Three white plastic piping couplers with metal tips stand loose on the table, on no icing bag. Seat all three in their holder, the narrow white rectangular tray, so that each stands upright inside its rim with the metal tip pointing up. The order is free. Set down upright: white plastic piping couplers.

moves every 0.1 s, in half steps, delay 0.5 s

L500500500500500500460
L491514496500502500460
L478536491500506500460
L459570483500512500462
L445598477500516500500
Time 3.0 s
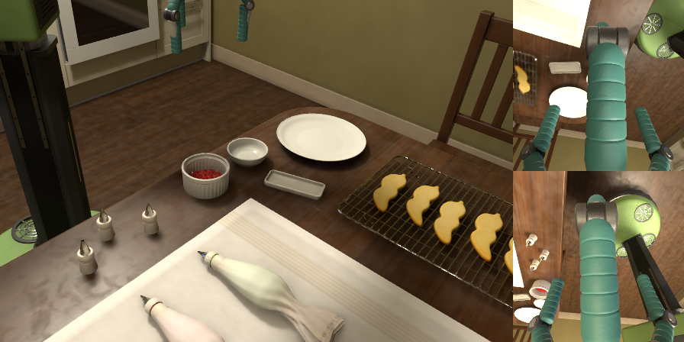C536 R376562365500600500400500492102e312519390 L483556404500600500400500492102e487508473

L436620472500520500500
L433632472500522500500
L436638472498522501500
L440640475498522501500
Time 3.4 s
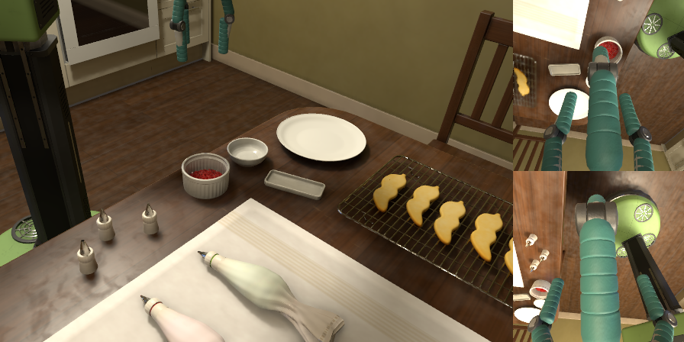C536 R376562365500600500400500492102e312519390 L481559403500600500400500493055e488508472

L448640478498522501500
L457642482498524501500
L468628487499522503500
L480606492499518503500
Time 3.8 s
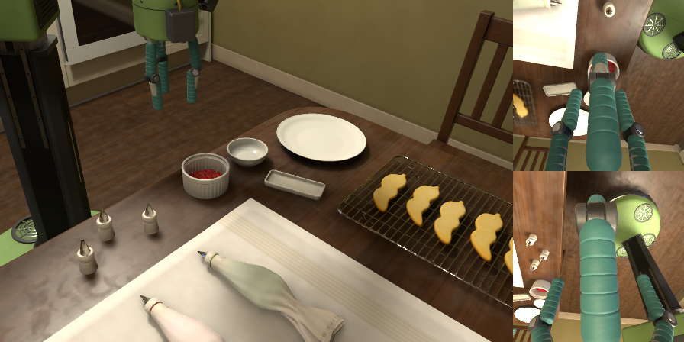C536 R376562365500600500400500492102e312519390 L471577399501600500400501504045e489511467

L491572496498512501500
L496540497
hold
hold
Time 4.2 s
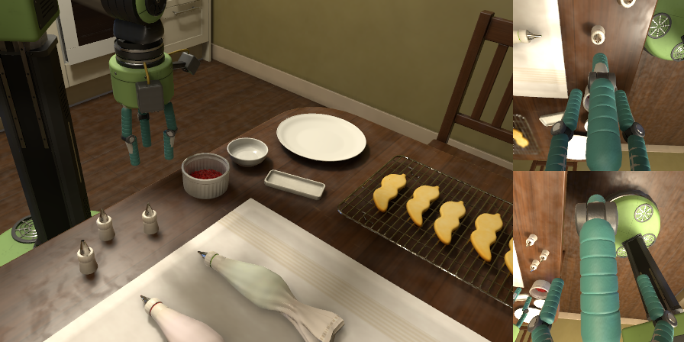C536 R376562365500600500400500492102e312519390 L463600395501600500401501516045e488514455

hold
L502504499
L503524492
L504546487
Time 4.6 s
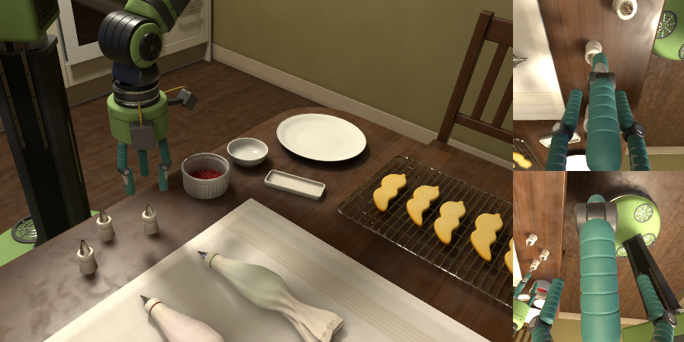C536 R376562365500600500400500492102e312519390 L461611394500600500403500523045e488517448

L503570485
L502582490
L500576496
L500560500
L500536500
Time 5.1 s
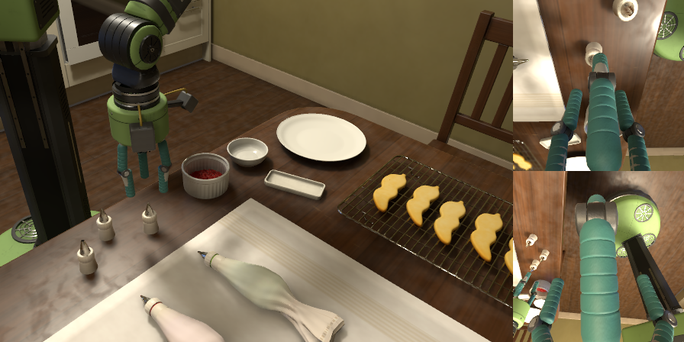C536 R376562365500600500400500492102e312519390 L461612394500600500403500523045e488517447

hold
hold
L500502500500500500475
hold
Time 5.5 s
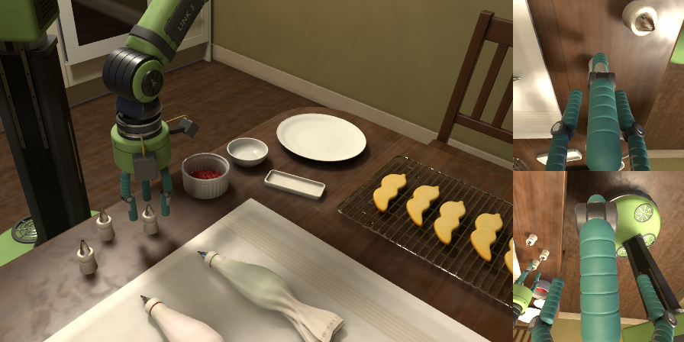C536 R376562365500600500400500492102e312519390 L462624392500600500403500523045e486521440

hold
hold
hold
hold
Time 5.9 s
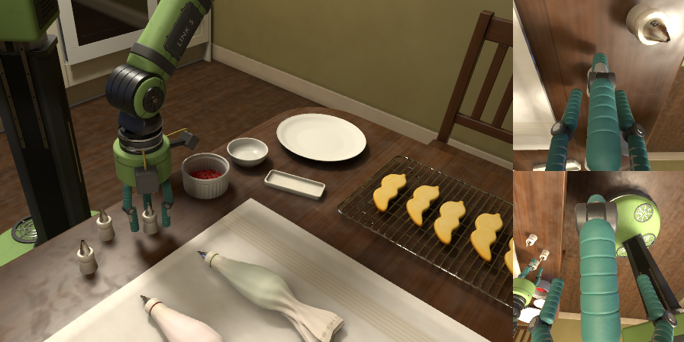C536 R376562365500600500400500492102e312519390 L462628392500600500403500523045e485523437

L500474500500500500496
L503446501
L515410508
L531394520500502500500
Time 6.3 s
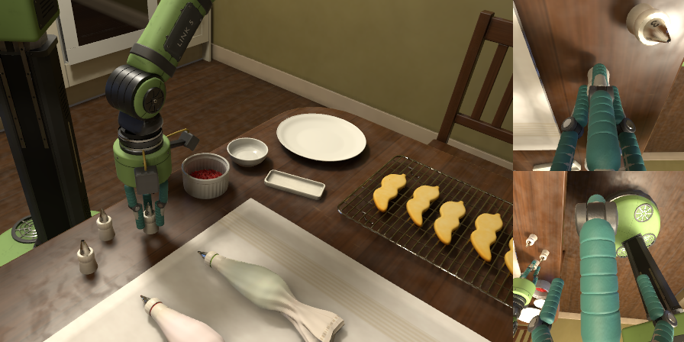C536 R376562365500600500400500492102e312519390 L462629392500600500403500523023e485523437

L552406536500504500500
L571432549500506500500
L580460555503506501500
L583482556503506501500e522530594
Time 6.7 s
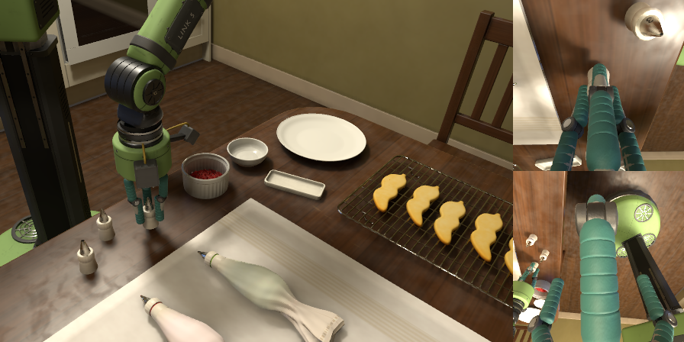C536 R376562365500600500400500492102e312519390 L462624392500600500403500523022e486522439

L582494559502506499500e505496574
L589500562502506499500e492464558
L602500571502506499500e484444556
L617500577502506499500
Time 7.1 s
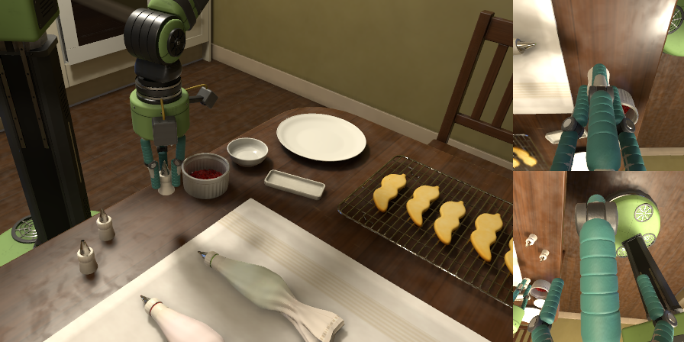C536 R376562365500600500400500492102e312519390 L470610398500600499403500525022e491521455

L624500582502508499500
L625502584499508498500
L621506581499508498500
L610512573499508498500
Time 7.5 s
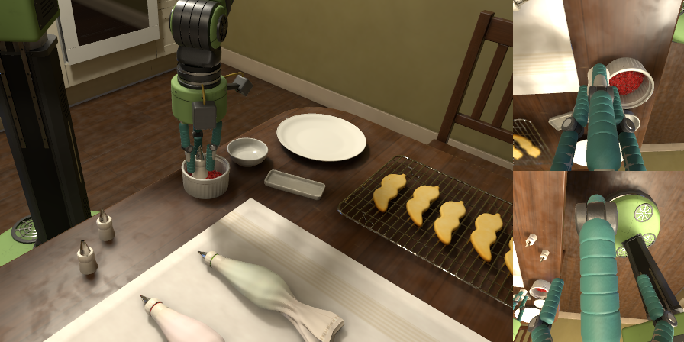C536 R376562365500600500400500492102e312519390 L484608407500600499404500528022e493522469

L586520557
L559522539502504499500
L531518520
L514508509
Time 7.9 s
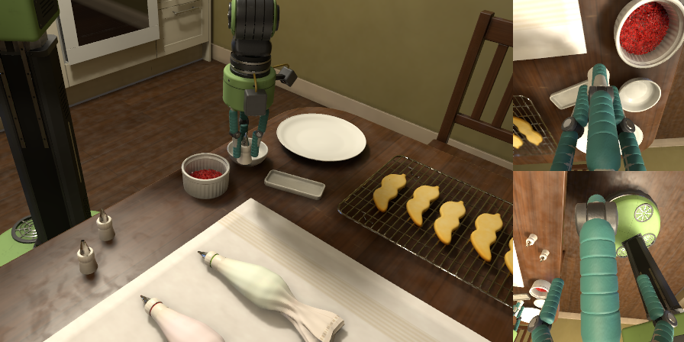C536 R376562365500600500400500492102e312519390 L503608419499600500405500532022e490515477

hold
hold
hold
hold
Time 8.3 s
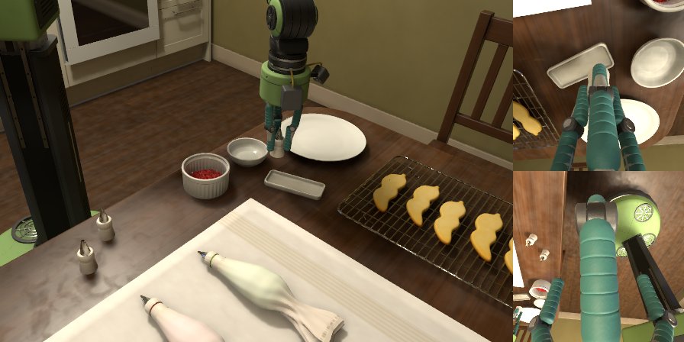C536 R376562365500600500400500492102e312519390 L516611428500600499406500535022e490516481

L502518499500502500500
L503536501
L503558501
L503566501
L502564499
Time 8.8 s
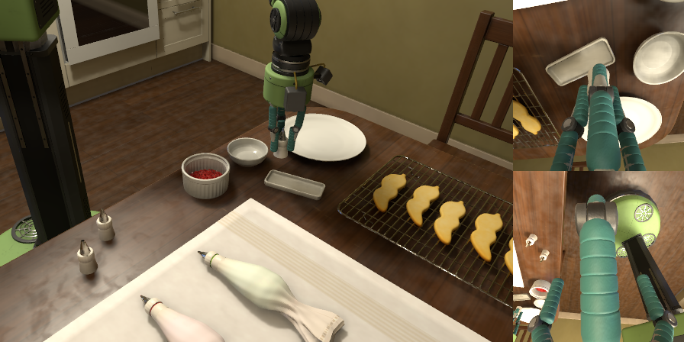C536 R376562365500600500400500492102e312519390 L517612429500600500406500535022e490516481

L502554499
L500542500
L500530500
hold
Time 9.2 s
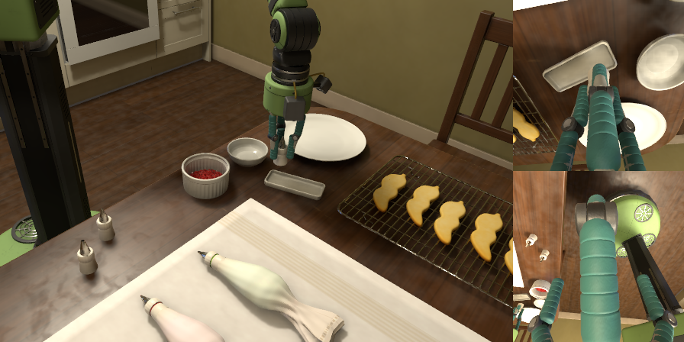C536 R376562365500600500400500492102e312519390 L517617429500600500407500536022e491519480

L500508500
hold
hold
L500500500500502500523
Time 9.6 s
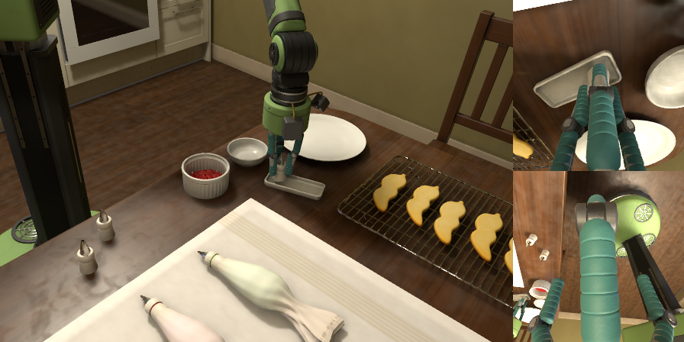C536 R376562365500600500400500492102e312519390 L518626429500600500407500536022e493525478

hold
hold
L500500500500500500500
hold
hold
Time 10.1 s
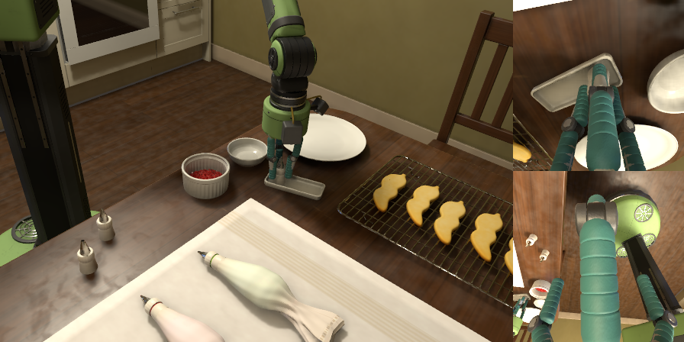C536 R376562365500600500400500492102e312519390 L518628429500600500407500536022e494526478

hold
hold
hold
hold
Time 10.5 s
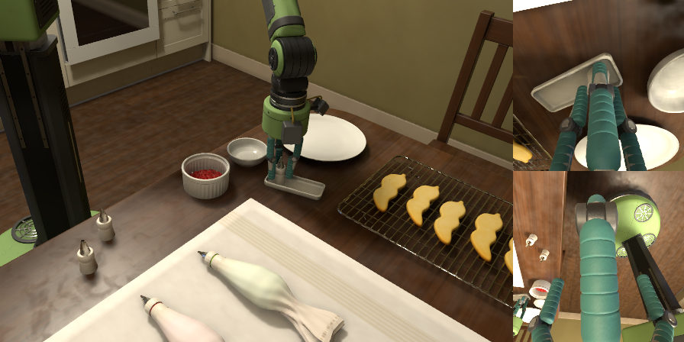C536 R376562365500600500400500492102e312519390 L518628429500600500407500537035e494526478

L500476500
L499450498
L489416492
L472398485
L440406468e478440509
L413430453e484454495
L390462440
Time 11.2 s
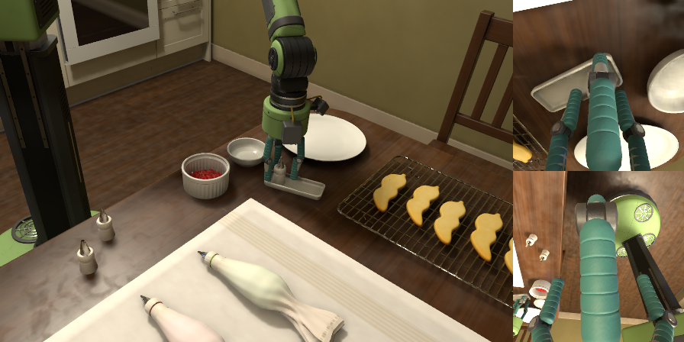C536 R376562365500600500400500492102e312519390 L518627429500600500407500537045e494526478

L381482431
L378494430
L375500429
L378502430e520554451
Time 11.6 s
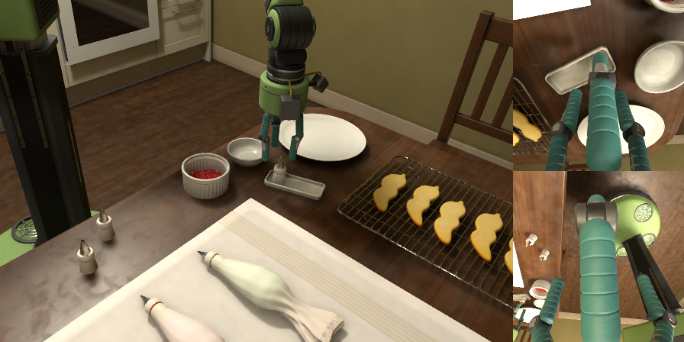C536 R376562365500600500400500492102e312519390 L514613427500600499407501536045e491517481

L382502433e524582451
L397500441e520580451
L412498449498498501500e507540444
L425496456e489482431
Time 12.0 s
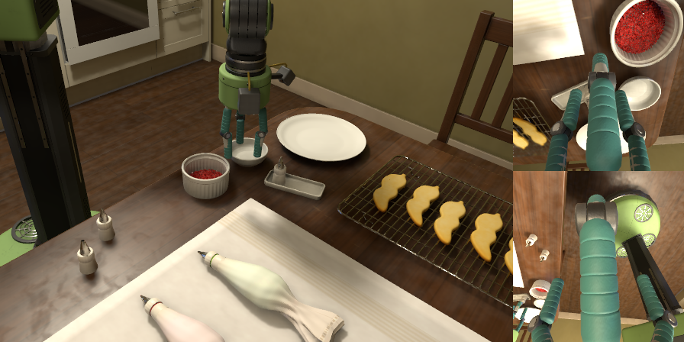C536 R376562365500600500400500492102e312519390 L496608417500600500407500537045e490515477

L421498453
L405500443
L390506436
L384516432
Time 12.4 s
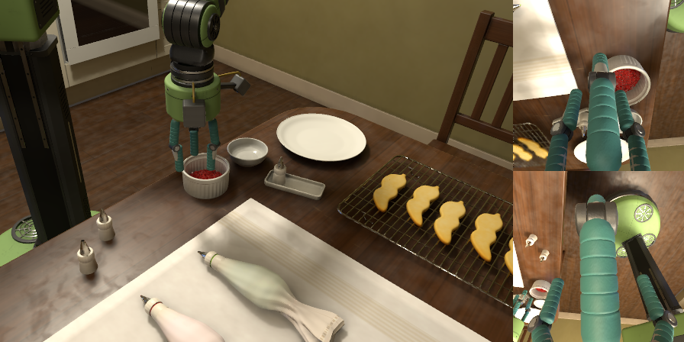C536 R376562365500600500400500492102e312519390 L477608406500600501407500537045e494526469

L392526439
L415536454
L444536470
L472526485
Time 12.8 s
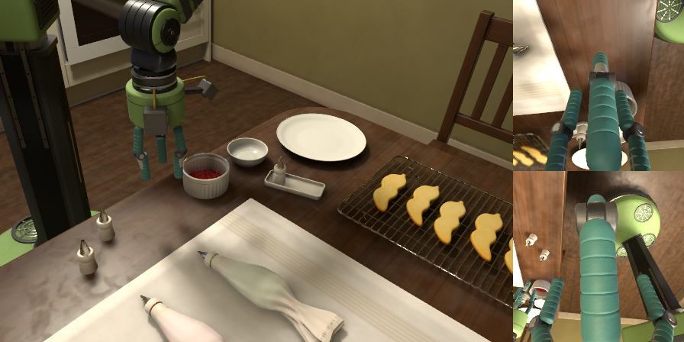C536 R376562365500600500400500492102e312519390 L465608399501600500407501536045e491521456

hold
hold
hold
L500500500500498500500
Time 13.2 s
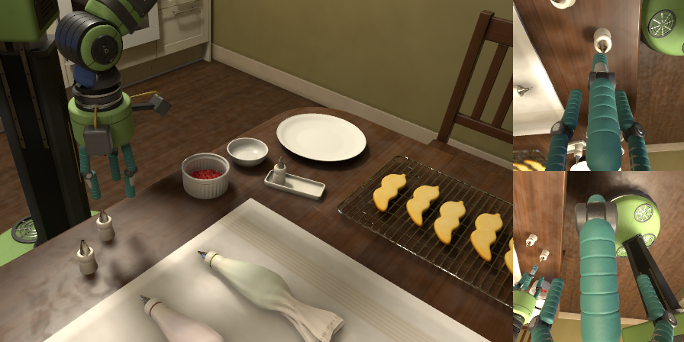C536 R376562365500600500400500492102e312519390 L448611389501600500407501536045e481514436

hold
hold
L500520500500500500500
L501540502
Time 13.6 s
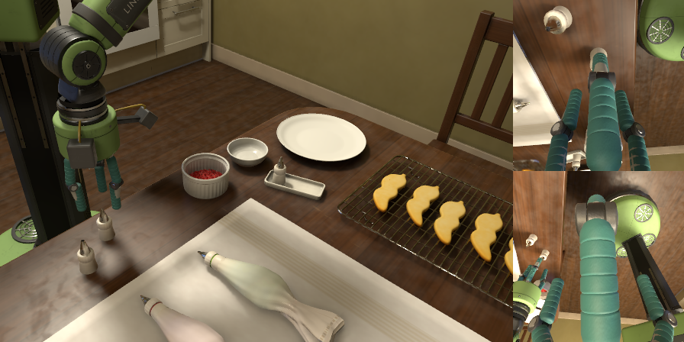C536 R376562365500600500400500492102e312519390 L444615387500600500407500536045e479515431

L501562502
L500568500
L500562500
L500548500
L500528500
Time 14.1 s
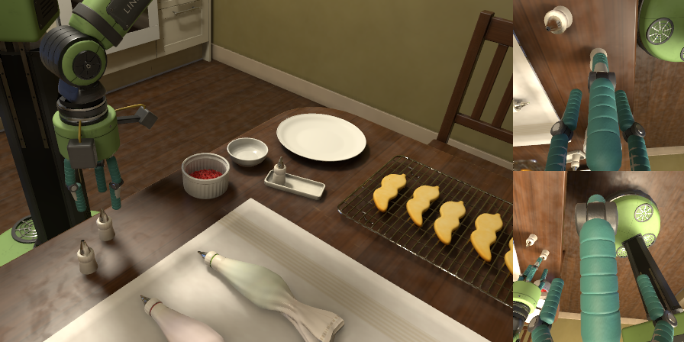C536 R376562365500600500400500492102e312519390 L444615387500600500406500535045e479515431

L500514500
hold
L500502500500500500475
hold
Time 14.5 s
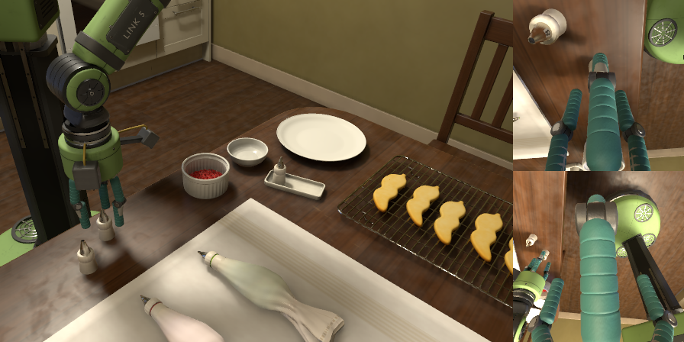C536 R376562365500600500400500492102e312519390 L444625387500600500406500535045e477520426

hold
hold
L500498500500500500496
hold
